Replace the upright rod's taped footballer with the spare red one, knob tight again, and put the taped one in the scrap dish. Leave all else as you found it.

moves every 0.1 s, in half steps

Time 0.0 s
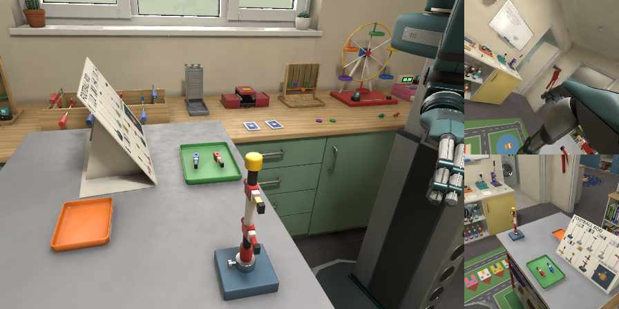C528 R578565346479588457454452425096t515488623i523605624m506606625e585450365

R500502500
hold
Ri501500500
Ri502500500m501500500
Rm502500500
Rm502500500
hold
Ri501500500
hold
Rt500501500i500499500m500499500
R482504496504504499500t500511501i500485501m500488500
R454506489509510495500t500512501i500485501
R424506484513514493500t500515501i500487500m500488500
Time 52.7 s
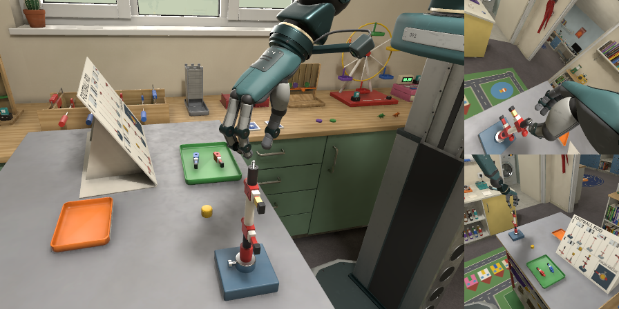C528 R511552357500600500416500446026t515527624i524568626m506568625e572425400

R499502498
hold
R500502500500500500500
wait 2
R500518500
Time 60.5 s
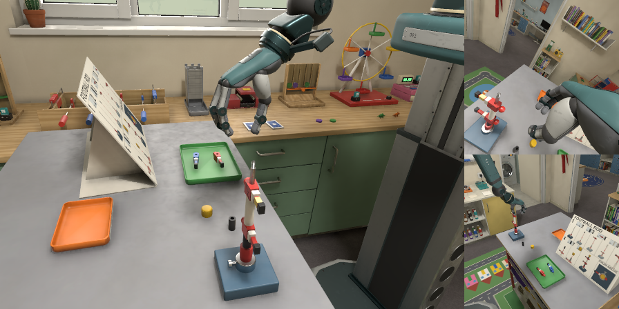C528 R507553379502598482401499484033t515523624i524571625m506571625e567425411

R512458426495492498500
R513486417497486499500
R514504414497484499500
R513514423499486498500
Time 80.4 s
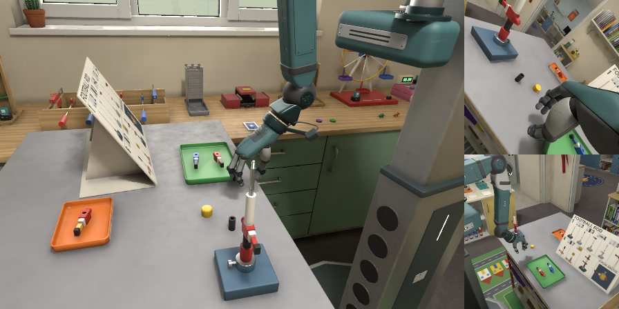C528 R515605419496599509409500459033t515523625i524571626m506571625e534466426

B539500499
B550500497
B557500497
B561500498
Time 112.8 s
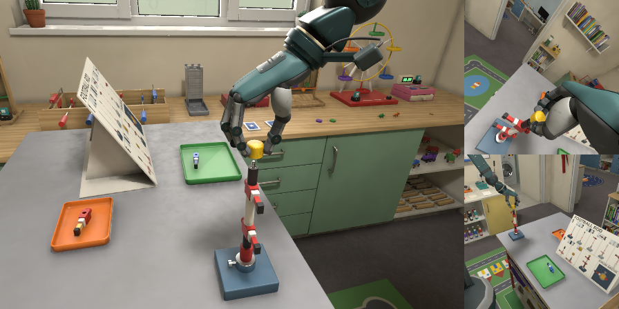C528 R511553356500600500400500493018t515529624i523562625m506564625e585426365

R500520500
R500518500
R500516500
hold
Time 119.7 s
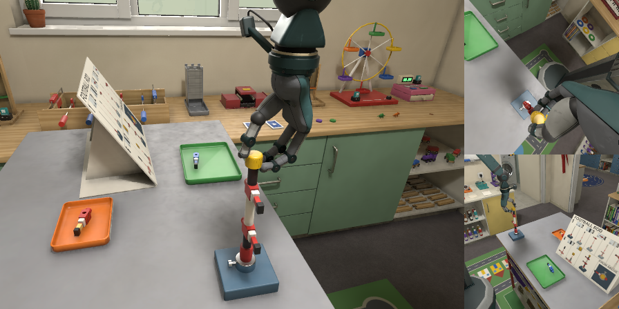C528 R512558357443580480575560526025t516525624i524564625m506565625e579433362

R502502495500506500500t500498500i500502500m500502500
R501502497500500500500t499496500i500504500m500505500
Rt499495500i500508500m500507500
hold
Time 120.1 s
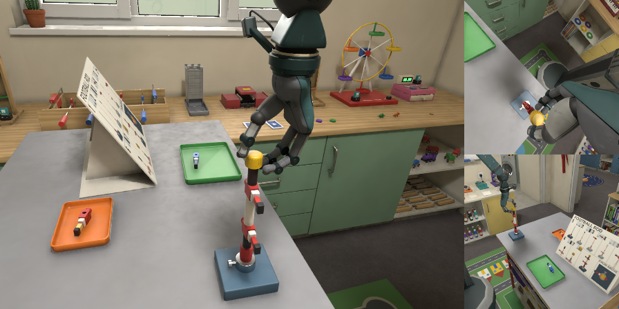C528 R512558357443580481576560526035t515521624i524571626m506570625e579433362

Rt500499500i500504500
hold
R501502502500484500500m500501500
R498502505500456500500
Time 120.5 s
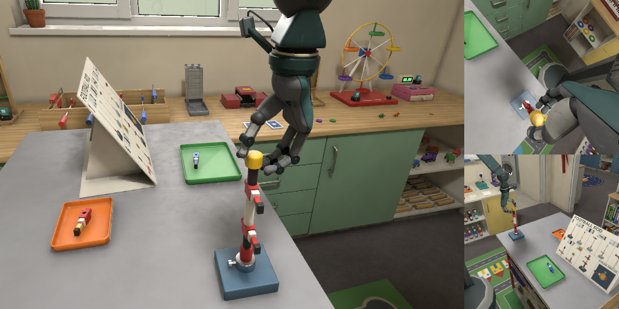C528 R512558357445580476573560532038t515520624i524573625m506573625e579433362

R496502508500430500500
R494502508500410500500
R492502507500400500500
R489502506500396500500
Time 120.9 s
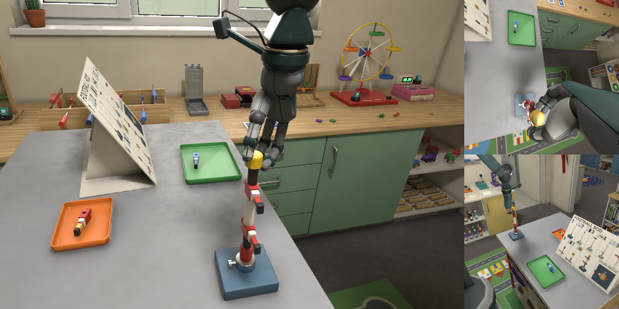C528 R512558357472580447538560570038t515520624i524573625m506573625e578434365

R489502504500396500500
R490502501500394500500
R489500500501394502500
R489502498501392502500
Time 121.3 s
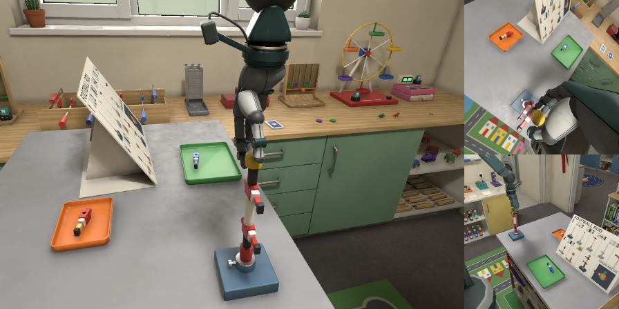C528 R511558357517580442478560577038t515520624i524573625m506573625e576437368

R490502495500390500500
R491502493500388500500
R492502490500386500500
R494502489500384500500
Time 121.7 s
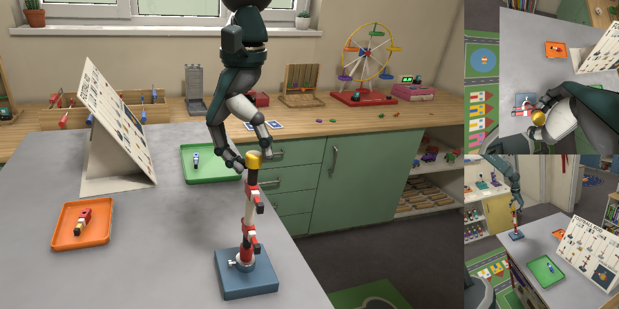C528 R510558357554580474429561535038t515520624i524573625m506573625e573442367

R498502488500384500500
R500502487500384500500
R502500487500382500500
R506500487500382500500
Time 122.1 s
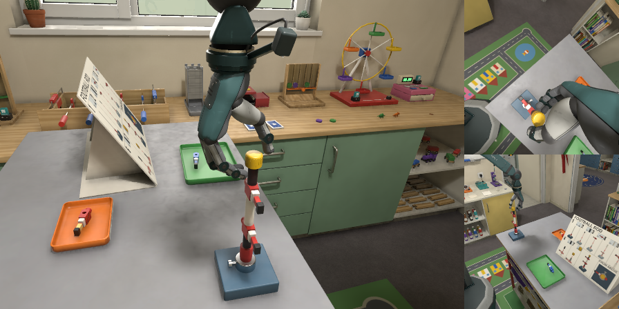C528 R510558356556580524427560468038t515520624i524573625m506573625e571446363

R509502488500382500500
R510502492500382500500
R513502493500382500500
R513502495500384500500
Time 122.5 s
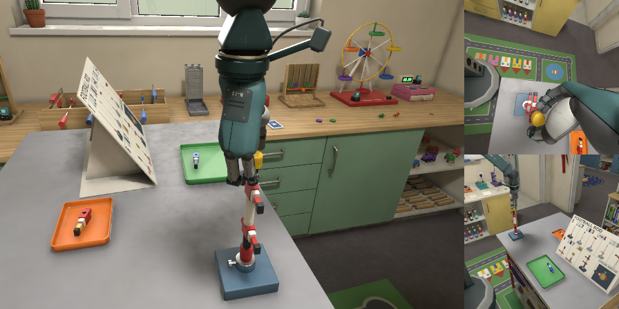C528 R511558355524580555469560427038t515520624i524573625m506573625e573444359

R513502500500386500500
R513502502500386500500
R512500504500388500500
R511502507500390500500
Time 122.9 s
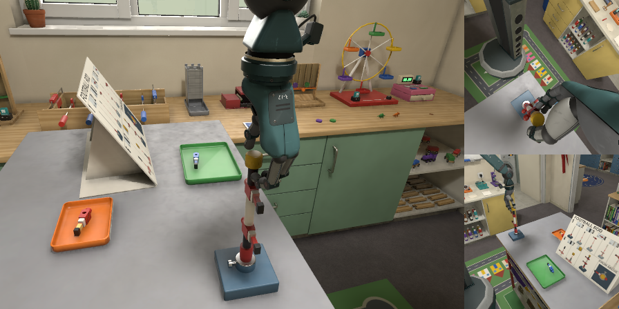C528 R512558356469580552540560431038t515520624i524573625m506573625e576439357

R509502507500390500500
R508502510500392500500
R506502511500400500500
R505502509499414498500
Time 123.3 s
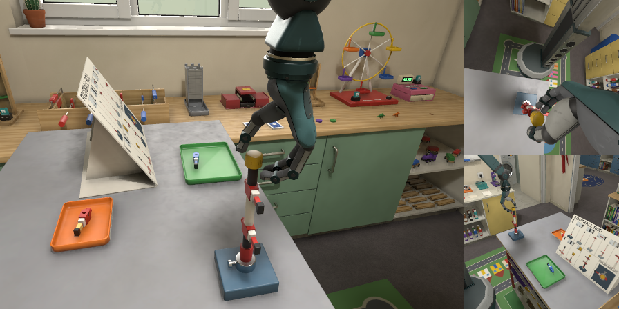C528 R512558356443580521574561472038t515520624i524573625m506573625e579435359

R502502506499440498500t500504500i500495500m500495500
R501502502500472500500
Rt500504500i500494500m500495500
Rt499500500i500494500m500495500
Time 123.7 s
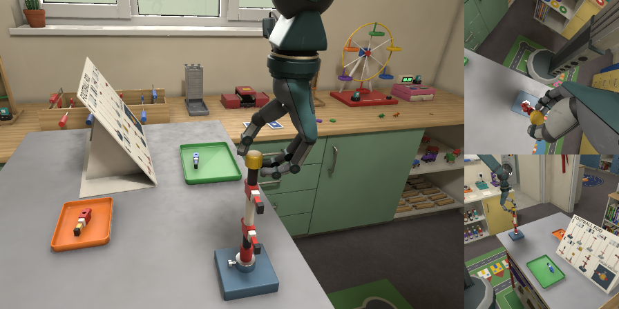C528 R512558356440580505579560493029t516523624i524567626m506568625e579434360

Rt499498500i500494500m500495500
Ri500494500m500495500
Rt500499500i499500500m500495500
Rt500501500i499497499m500499500
Rt501506499i499495498m500498498
Rt501510498i499493498m500496498
Rt501508499m500497499
Rt500508499m500496499
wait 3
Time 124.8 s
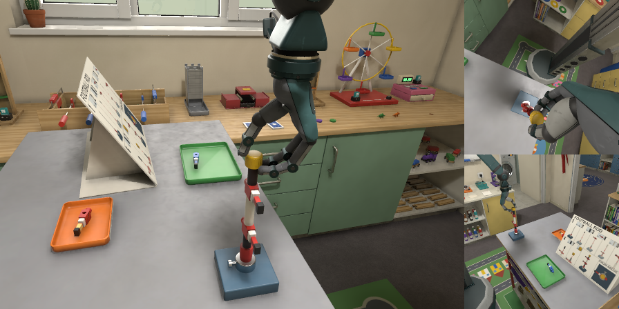C528 R512558356440580505579560493025t515524624i524564626m506563625e579434360

R497500499500530500500
R496500495500562500500
R495502491500586500500
R492502490500600500500t503509498i499492498m500494498
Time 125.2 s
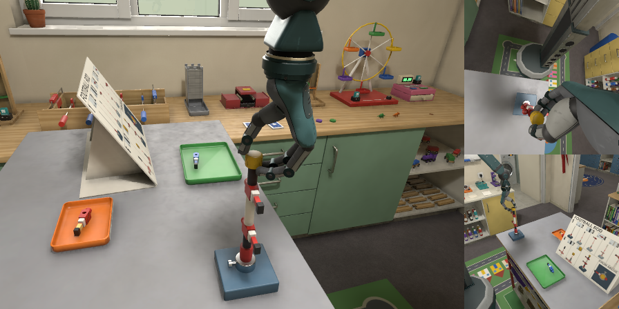C528 R512558356446580527571560464025t514524624i524564626m506564625e578435358

R490502491500608500500t503510498i499491498
R489502493500610500500t503511497m500493497
R488502496500612500500
R487502500500614500500i498491497
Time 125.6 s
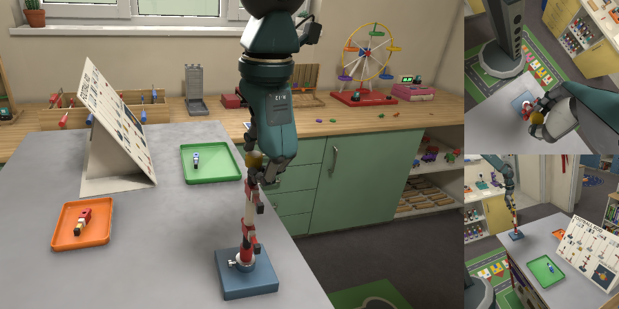C528 R511558355482580557525560424024t515524624i525563626m506563625e575440357

R488502502501616502500t502511498m500494498
R489502504501616502500
R490500508500618500500
R491500510500620500500
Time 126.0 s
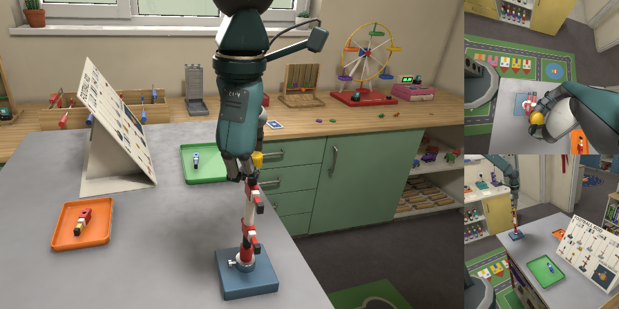C528 R510558356531580552460560431024t514524624i524563626m506563625e572445359

R493502511501620502500
R496502514501618502500
R499502515500620500500
R503502514500620500500t504511498
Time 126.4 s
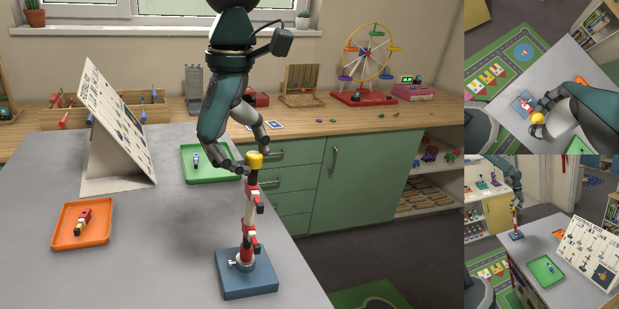C528 R510558356559580510421560487024t514524624i524563626m506563625e571446364

R505502513500618500500
R508502512500616500500
R510502509500616500500
R512502509500616500500
